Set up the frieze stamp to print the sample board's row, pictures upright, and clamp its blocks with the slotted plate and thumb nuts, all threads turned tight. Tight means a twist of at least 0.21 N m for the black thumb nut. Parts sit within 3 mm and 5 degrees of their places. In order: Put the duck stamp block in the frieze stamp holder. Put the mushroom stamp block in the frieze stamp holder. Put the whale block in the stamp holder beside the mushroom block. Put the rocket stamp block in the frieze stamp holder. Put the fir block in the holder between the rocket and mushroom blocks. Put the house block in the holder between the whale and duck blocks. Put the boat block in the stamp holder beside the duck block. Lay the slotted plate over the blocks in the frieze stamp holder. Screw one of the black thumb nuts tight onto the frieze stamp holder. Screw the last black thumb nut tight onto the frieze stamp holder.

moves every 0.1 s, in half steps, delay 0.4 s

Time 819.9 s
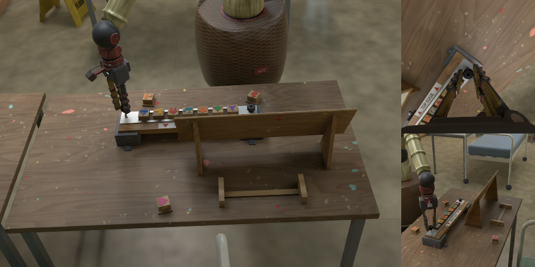C544 R418762550500600500437500578027e474630614

R501506502
hold
hold
R503498503
R503494503
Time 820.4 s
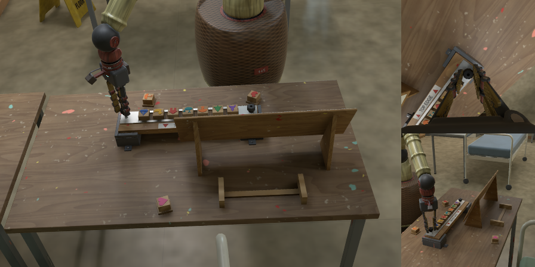C544 R418764550500600500437500578027e473631613

hold
hold
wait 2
R501498502
R501502502
R501506502
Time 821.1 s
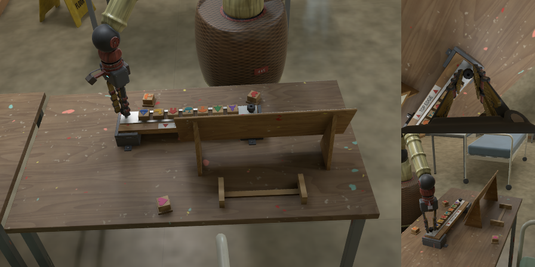C544 R418764549500600500437500578027e474631613

R500508503
hold
hold
R500502503500500500500
R500496506
R500494506
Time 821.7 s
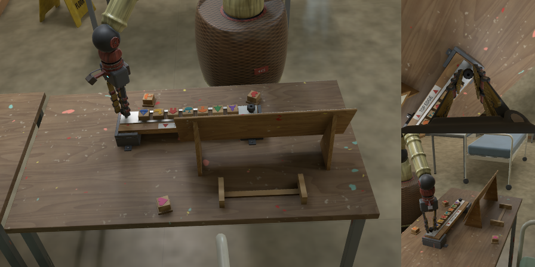C544 R418764549500600500437500578027e473632613

R501492504
hold
R503496503
R503500503
R501504502
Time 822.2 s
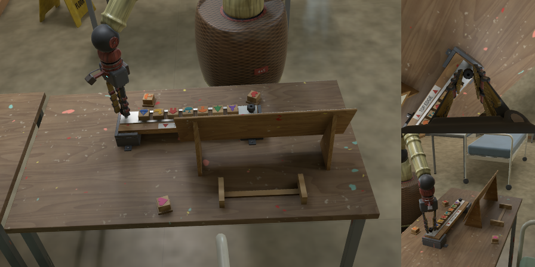C544 R417764550500600500437500578027e473632613

R500504503
R500508503
hold
hold
R503502503
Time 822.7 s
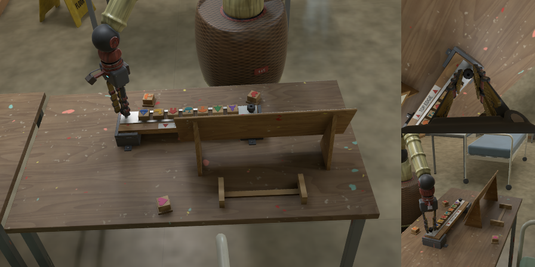C544 R418764550500600500437500578027e473632613

R505496503
R505494503
R505494503
hold
hold
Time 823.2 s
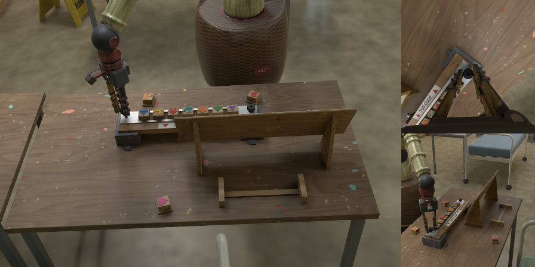C544 R418764550500600500437500578027e473632613

R501498504
R501502504
R501506502
R501508502
hold
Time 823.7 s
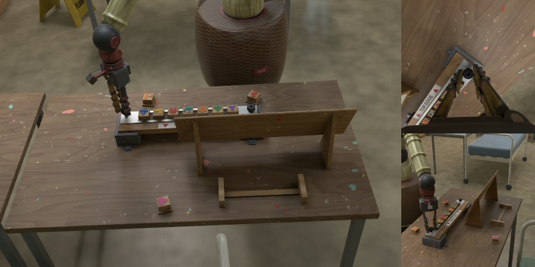C544 R418764550500600500437500578027e474631613

hold
R500502500
R500496500
R500494500
R501492502
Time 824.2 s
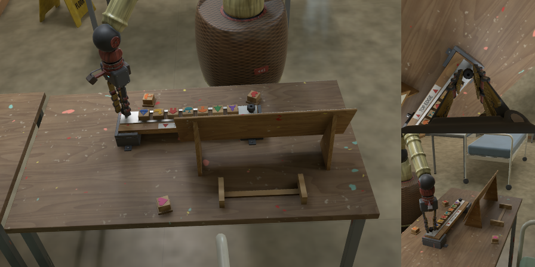C544 R418764550500600500437500578027e473632613

hold
hold
R501500504
R500504503
R501506502
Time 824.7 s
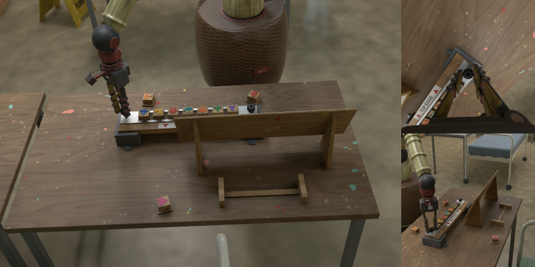C544 R418764549500600500437500578027e473631613

R501506502
R501506504
R501504504
hold
hold
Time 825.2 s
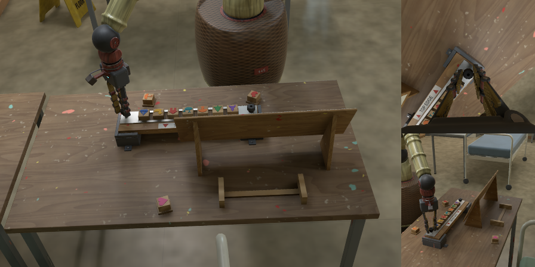C544 R418764549500600500437500578027e473632613

R501498504
R501502504500508500500
R501502504500550500500
R501500504503596500500
R501498504500620500500
R501498504500624500500
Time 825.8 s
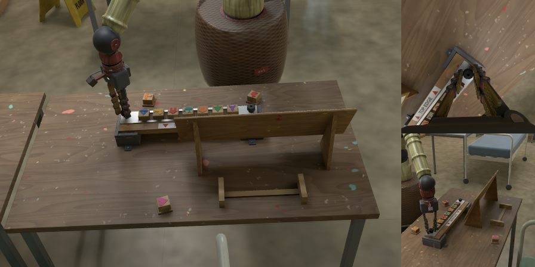C544 R418766549500600500438500578027e473632613

R501498504502624499500
R501498502500624500500
R501498502500624500500
R501498502500624500500
R500498500500624500500
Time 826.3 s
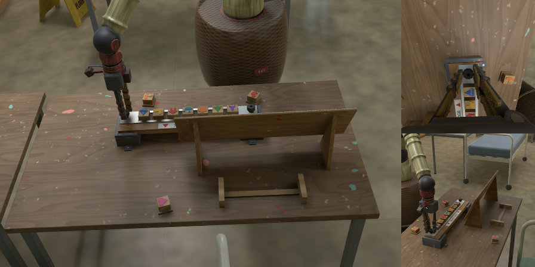C544 R418766549500600500511500599027e473632612

R500498500500624500500
R499498498500626500500
R499498498500626500500
R499498498500624500500
R497498500498624501500
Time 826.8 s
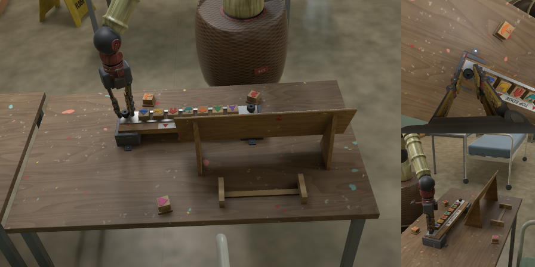C544 R418766550500600500594500533027e473632612

R497498500498624501500
R496498501498624501500
R496498501500624503500
R496498501500626503500
R496498501500626503500
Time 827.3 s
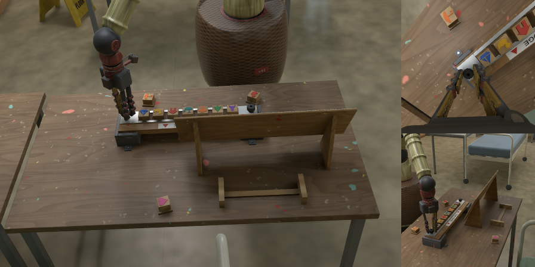C544 R419767550501600501570500429027e473633612

R494498502500624503500
R494498502501624502500
R495498504501624502500
R495498504501624502500
R495498504501624502500
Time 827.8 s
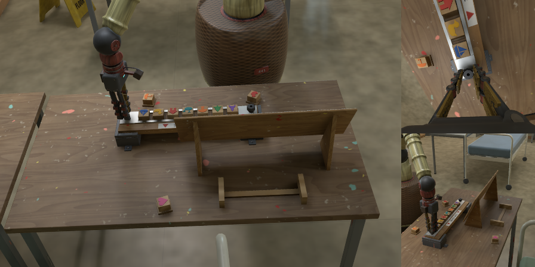C544 R419767549501600500466500406027e472633612

R497498505501624502500
R497498505501616502500
R497498505501576502500
hold
Re500516494
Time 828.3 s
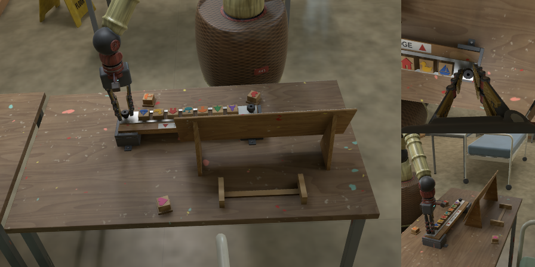C544 R418767549501600499401501490027e472633612

R498498507503500500500
hold
hold
R498498504501498502511
hold
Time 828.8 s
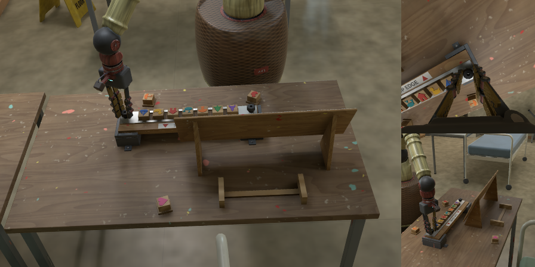C544 R418767549500600499410501544027e473633612

hold
hold
hold
hold
R503494503500492500500
R503494503500450500500
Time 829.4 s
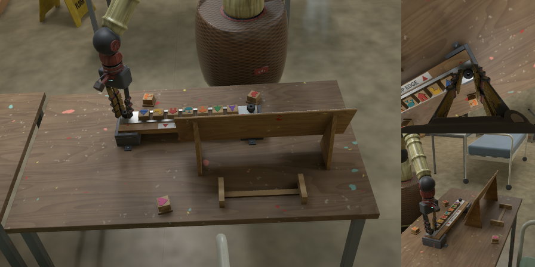C544 R418767549501600500410501544029e473633612

R501494504500406500500
R503496503498382501500
R503496503499378498500
R503496503499378498500
R500496503500378500500
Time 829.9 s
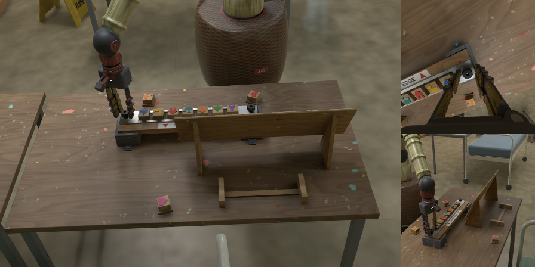C544 R418767549500600500405500531038e473633612

R500498503500378500500
R501496502500378500500
R503496503500378500500
R501496504499378498500
R501496504499378498500
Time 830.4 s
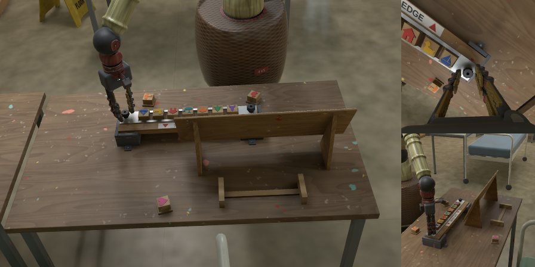C544 R418767549500600500428500430038e473633612

R500496503500378500500
R501496502500376500500
R501498502500376500500
R501498502500378500500
R501496504500378500500
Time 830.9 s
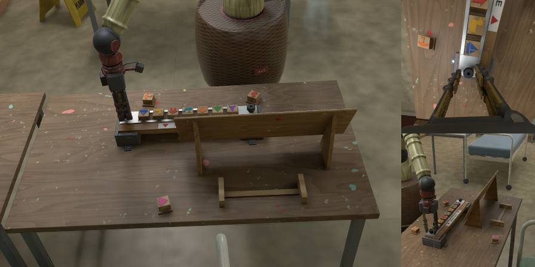C544 R418767550500600500530500405038e473633612

R501496504499378498500
R501496502499378498500
R501496502498378501500
R501496502498378501500
R503496503500378500500
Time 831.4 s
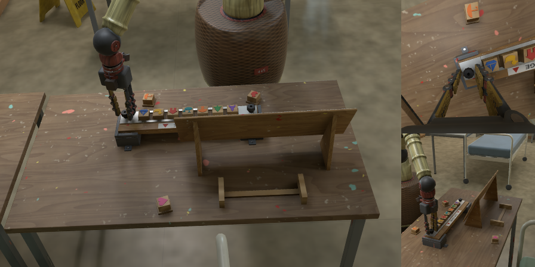C544 R418767549500600501599500484038e473633612

R500496503500376500500
R500496503500376500500
R501496502499378498500
R503496503499378498500
R501496504500386500476
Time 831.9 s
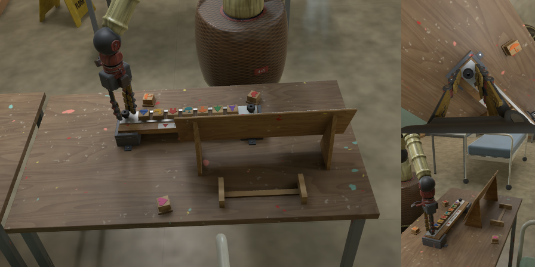C544 R418767550500600500558500581038e473632612

R501496504500426500500
R501496502
Re503512500
hold
R503496503498500501500
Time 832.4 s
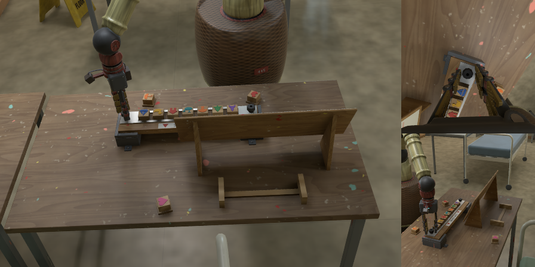C544 R418767550500600500455500589038e473632612

hold
hold
hold
hold
hold
